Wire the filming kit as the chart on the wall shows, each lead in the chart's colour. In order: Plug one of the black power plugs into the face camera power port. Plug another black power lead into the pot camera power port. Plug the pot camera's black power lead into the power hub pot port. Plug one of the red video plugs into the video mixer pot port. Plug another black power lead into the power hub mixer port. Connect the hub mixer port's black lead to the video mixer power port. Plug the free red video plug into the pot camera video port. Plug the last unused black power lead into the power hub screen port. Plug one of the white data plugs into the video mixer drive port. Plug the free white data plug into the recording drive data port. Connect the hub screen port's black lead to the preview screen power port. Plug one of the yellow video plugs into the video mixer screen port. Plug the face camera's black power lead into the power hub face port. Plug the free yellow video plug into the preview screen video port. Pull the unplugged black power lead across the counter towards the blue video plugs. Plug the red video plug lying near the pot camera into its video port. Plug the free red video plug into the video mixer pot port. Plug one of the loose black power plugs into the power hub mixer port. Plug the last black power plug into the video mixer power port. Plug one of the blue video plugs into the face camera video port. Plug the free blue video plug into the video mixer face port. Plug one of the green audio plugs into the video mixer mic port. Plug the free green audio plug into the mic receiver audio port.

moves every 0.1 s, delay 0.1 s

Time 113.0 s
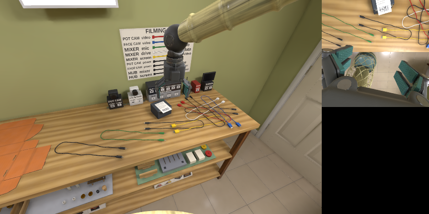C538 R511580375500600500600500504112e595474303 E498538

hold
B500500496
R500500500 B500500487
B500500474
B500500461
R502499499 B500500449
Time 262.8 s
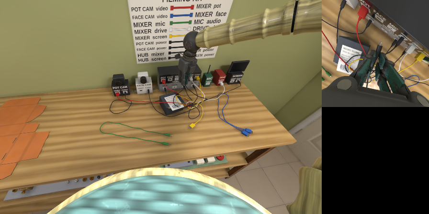C548 R530620414496599510594501533012e612513333 E503548

R493549520501518499500e474518524
R498551509501509500500e484521519
R499546503e491519514
R500536500501500500500e495517511
R500526499e497512507
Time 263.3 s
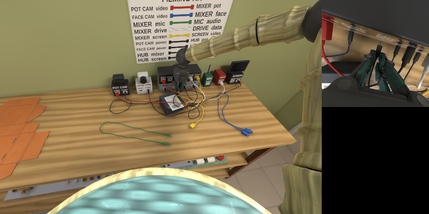C548 R528644420498599511599500516012e603523343 E503548

R500513499e498505503
Re500502501
R499500499
hold
hold
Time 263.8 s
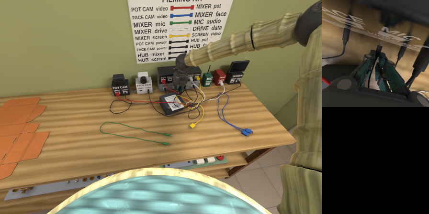C548 R528648420498599511599500516012e603525344 E503548

hold
R497499499
R494499499
R493499499
R495499499
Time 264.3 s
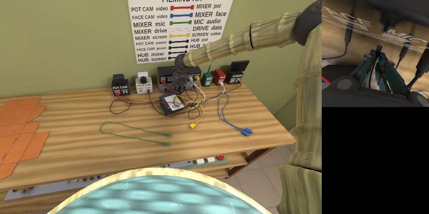C548 R526648420498599511599500516012e601525345 E503548

R497499500
R499500501
R500500502
R499500503
R499499504
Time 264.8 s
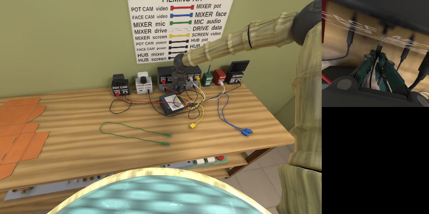C548 R525648421498599511599500516012e600525345 E503548

R499500504
R499500504
R500499507
R500499508
R500499508
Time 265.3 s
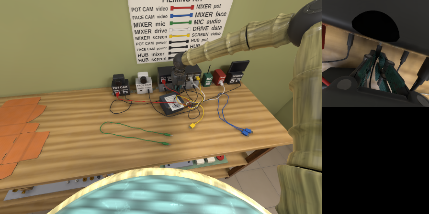C548 R524648422498600510599500517012e599526346 E503548

R499499509
R499499510
hold
hold
R501500503
R501500500e503498498
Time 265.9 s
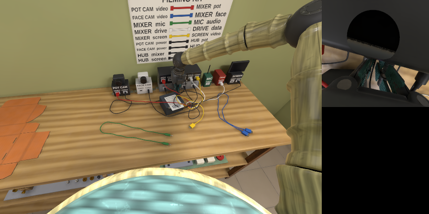C548 R524648424498600509599500517012e599527347 E503548

R501499499e504499498
R501499498
hold
hold
R500499499500500500500
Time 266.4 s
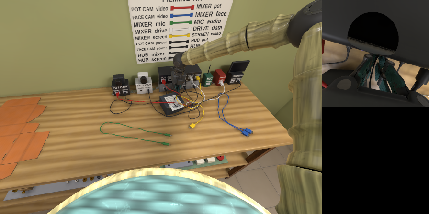C548 R524648423498599511599500517012e600527346 E503548

hold
hold
hold
R500499500
hold
hold
hold
R500500500500500500500
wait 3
R500500500500500500530
hold
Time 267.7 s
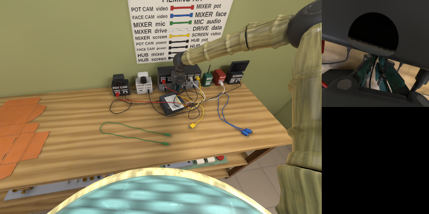C548 R524648423498599510599500517012e600527346 E503548

hold
hold
R499498499
R500488496501501499500
R502474493501500499500
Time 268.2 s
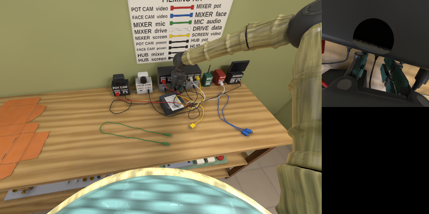C548 R524646422498599511599500516042e600525345 E503548

R502459490500497500500e513478484
R503451486500491500500e520479480
R509462473499475500500e532487477
R514479458497458499500e544499476
R518490450497450499500e548507476
